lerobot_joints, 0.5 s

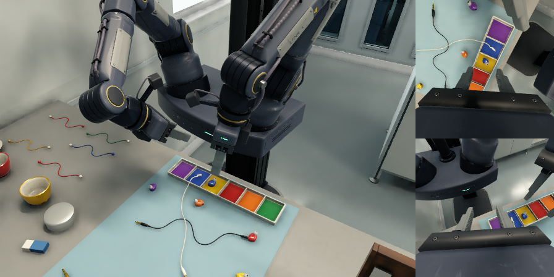R joints -35 62 -4 64 21 99 45, 359 117 100, -74 13 -66, 18 98 0, 50. L joints 13 4 7 123 -16 46 -60, 362 252 82, 13 -14 -98, -89 -46 -5, 50. Torso joints 421. Camera 802 597 581, -60 -52 -61, -66 75 1
{"right_j1.pos": -34.6, "right_j2.pos": 62.0, "right_j3.pos": -3.7, "right_j4.pos": 64.4, "right_j5.pos": 21.2, "right_j6.pos": 99.4, "right_j7.pos": 45.2, "right_grip.pos": 45, "left_j1.pos": 13.2, "left_j2.pos": 4.0, "left_j3.pos": 7.3, "left_j4.pos": 122.7, "left_j5.pos": -16.5, "left_j6.pos": 45.8, "left_j7.pos": -59.6, "left_grip.pos": 46, "t1.pos": 421.0}

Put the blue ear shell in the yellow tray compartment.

{"right_j1.pos": -34.6, "right_j2.pos": 62.0, "right_j3.pos": -3.7, "right_j4.pos": 64.3, "right_j5.pos": 21.2, "right_j6.pos": 99.4, "right_j7.pos": 45.2, "right_grip.pos": 45, "left_j1.pos": 12.4, "left_j2.pos": 1.3, "left_j3.pos": 8.0, "left_j4.pos": 120.2, "left_j5.pos": -15.0, "left_j6.pos": 51.1, "left_j7.pos": -60.1, "left_grip.pos": 46, "t1.pos": 421.0}
